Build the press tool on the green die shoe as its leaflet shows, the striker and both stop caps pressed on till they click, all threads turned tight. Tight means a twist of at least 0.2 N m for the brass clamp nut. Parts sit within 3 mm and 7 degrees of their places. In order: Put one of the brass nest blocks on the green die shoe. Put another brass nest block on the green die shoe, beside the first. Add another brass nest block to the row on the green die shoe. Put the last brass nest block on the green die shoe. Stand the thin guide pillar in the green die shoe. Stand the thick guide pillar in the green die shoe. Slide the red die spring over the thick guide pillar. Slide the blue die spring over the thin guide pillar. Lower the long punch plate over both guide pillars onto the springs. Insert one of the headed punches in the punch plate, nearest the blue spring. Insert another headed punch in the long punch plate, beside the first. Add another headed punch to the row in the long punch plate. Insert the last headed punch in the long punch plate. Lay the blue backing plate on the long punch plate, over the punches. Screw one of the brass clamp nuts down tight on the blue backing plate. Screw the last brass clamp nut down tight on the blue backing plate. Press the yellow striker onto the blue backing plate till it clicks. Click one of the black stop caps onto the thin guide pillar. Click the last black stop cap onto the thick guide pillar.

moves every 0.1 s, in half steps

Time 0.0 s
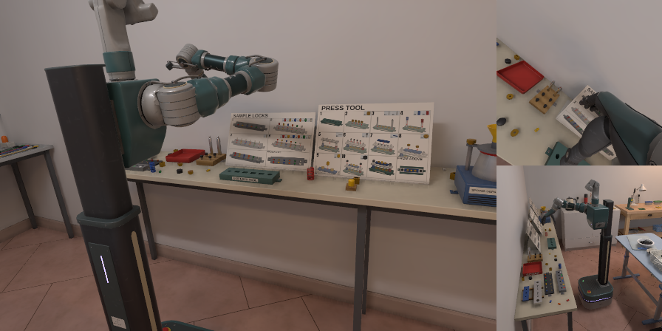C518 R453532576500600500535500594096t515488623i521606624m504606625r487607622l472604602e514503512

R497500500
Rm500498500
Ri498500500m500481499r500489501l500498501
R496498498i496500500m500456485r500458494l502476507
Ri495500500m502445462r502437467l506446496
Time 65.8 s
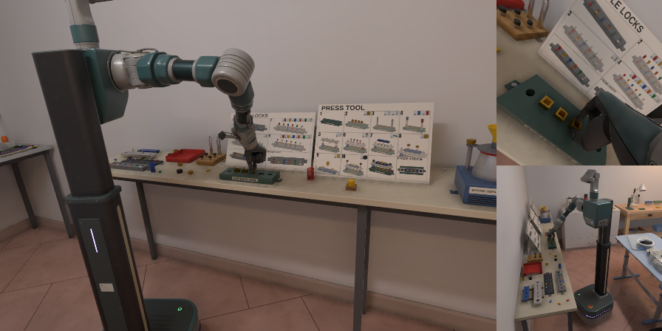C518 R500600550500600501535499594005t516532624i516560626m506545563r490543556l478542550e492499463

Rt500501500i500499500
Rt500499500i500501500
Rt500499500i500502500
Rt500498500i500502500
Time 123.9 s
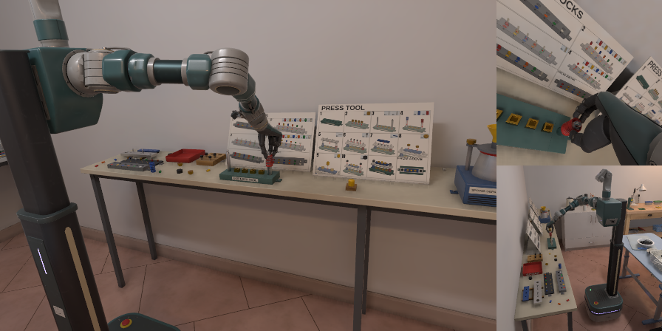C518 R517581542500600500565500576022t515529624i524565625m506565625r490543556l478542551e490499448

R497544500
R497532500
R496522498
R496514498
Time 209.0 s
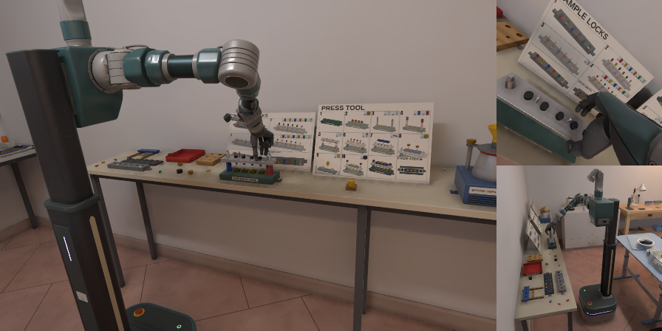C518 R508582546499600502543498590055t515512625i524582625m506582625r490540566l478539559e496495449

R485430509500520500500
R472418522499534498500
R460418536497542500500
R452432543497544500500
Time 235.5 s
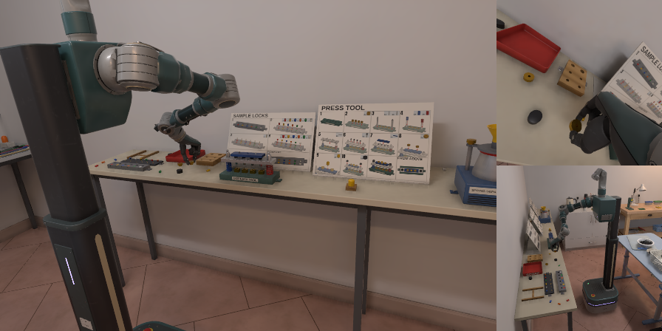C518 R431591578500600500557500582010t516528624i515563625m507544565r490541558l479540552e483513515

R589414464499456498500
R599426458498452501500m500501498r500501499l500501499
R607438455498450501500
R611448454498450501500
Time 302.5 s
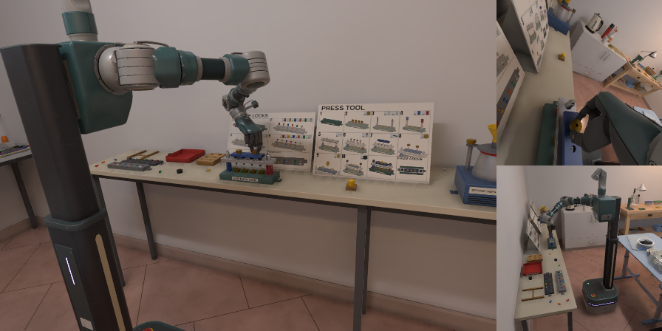C518 R503578548501600500551500414010t515529624i515563625m507544563r490541557l479541552e505499495

R498498497500622500500m500501499r500501499l500501499
R499498498502624499500
R498500497503624500500e502522493
R499500496503624500500r500502499
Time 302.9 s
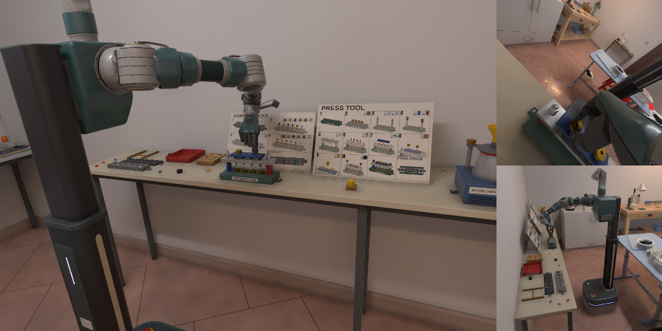C518 R503578548501600500469500405010t514529624i515563625m507545562r490542556l478542551e503502497

R498500497503624500500
R498500497503624500500
R499500498503624500500
R499500498503624500500
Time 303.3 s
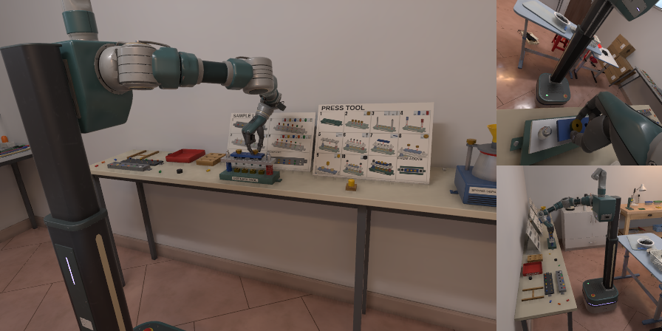C518 R503578548501600500408501461010t514529624i515563625m507545562r490543556l478542551e509504486

R499500498502624499500
R500500497503624498500
R500500497504624499500
R500500497504622499500
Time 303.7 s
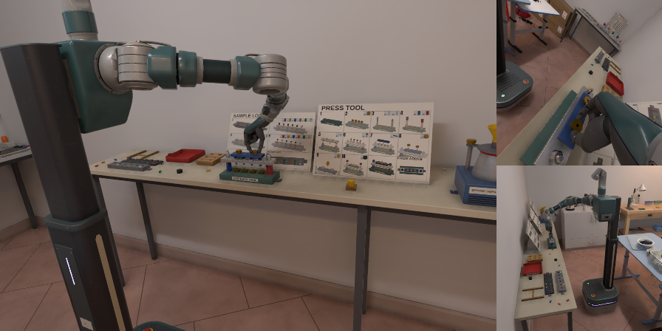C518 R503577548501600499410501544010t514530624i515563625m507545562r490543556l478542551e517503465

R499500498504604499500t505516495
R499500498504584499500e508474448
R499500498503572498500e505464468
R498500497503556498500
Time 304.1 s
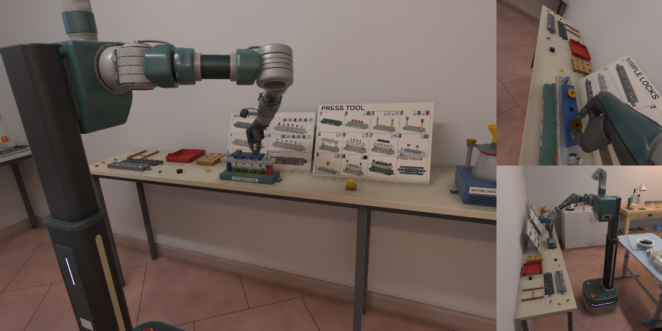C518 R503578548500600499454501589009t516530624i515564625m507545562r490543556l478542551e519497453

R496500498503530498500t502514496
R496500498502510499500
hold
hold
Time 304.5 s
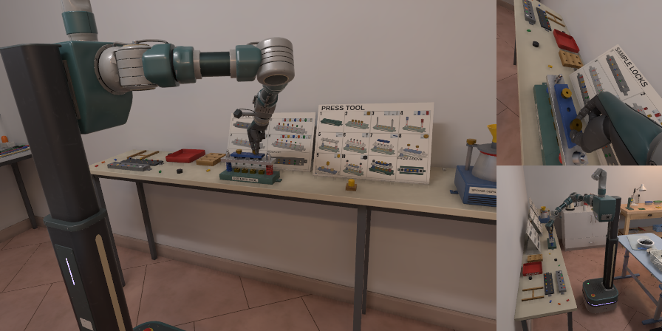C518 R503578548500600500467500594010t515530624i515564625m507545562r490543556l478542551e519495452

R498500497500498500500t502512497i502487496
R498500497500496500500t501505499i501495499
R498500497500494500500t500499500i500501500
R496498498500488500500t500499500i500501500
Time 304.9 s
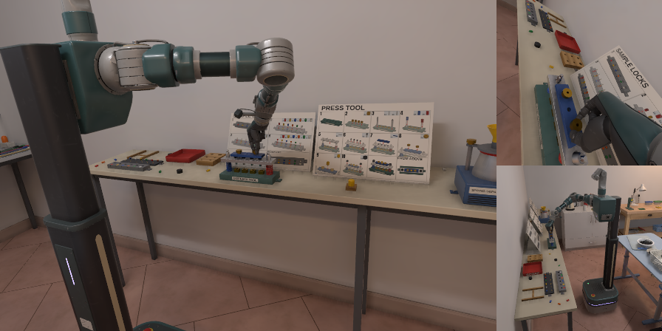C518 R503578548500600500464500593011t515530624i515565626m507545562r490543556l478542551e519495452

R496498498500476500500t500498500i500501500
R497498500500460500500t500497500i500501500
R497500500499434498500t500495500i500504500m500500501r500499501l500500501
R497500500499412498500i500504499m500499505r500498504l500498504
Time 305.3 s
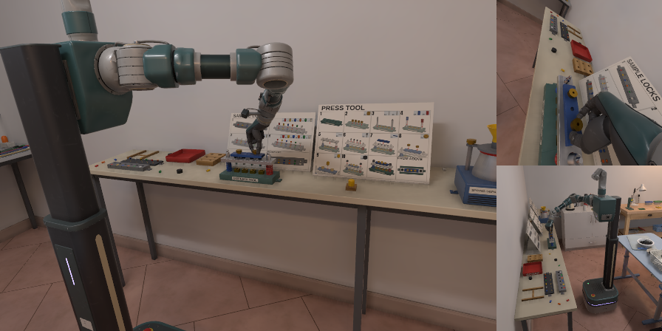C518 R504578548501600500440501580016t515526624i515568626m507545563r490543556l478542551e519498455

R494498499500396500500t500497500i500504499m500498507l500499503
R494498499498386501500i500501500m500498508r500498506l501498505
R497496500498378501500m500500506r500500504l501500503
R497498500498376501500m500500504r500500504l500500503
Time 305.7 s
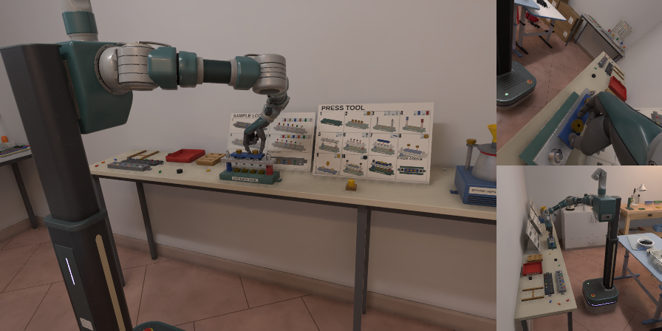C518 R503578548500600500401500516019t515524624i515571625m507543571r490541562l479540556e515503472

R497498500499378498500r500500502l500500502
R498498497499378498500m499500502r500500502
R499496498498376497500r500500502l500500501
R500496497498376497500l500500501
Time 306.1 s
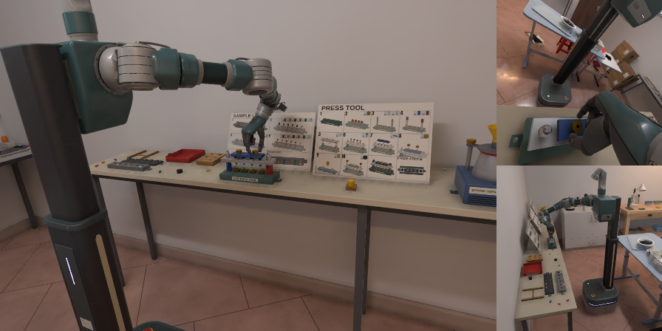C518 R503578548499600501423500437019t515523624i515571625m506543574r490541565l478540558e507505491

R500496500498378497500r500499501
R500496497498378497500e478476540
R502498499498376497500
R500496500500376497500l501499501
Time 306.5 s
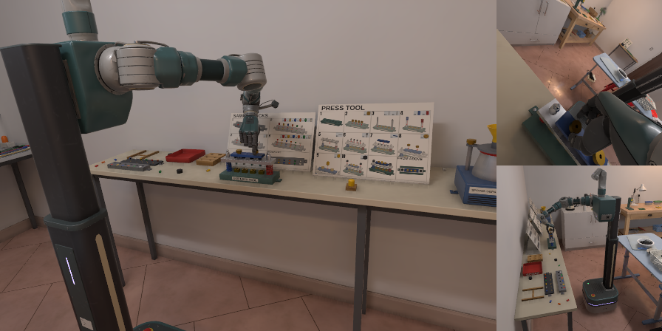C518 R503578547500600500497500400019t515523624i515571625m506543574r490540566l478540559e503500498

R500498500499378498500
R500496500499378498500
R500498500499378498500
R498498501500378500500
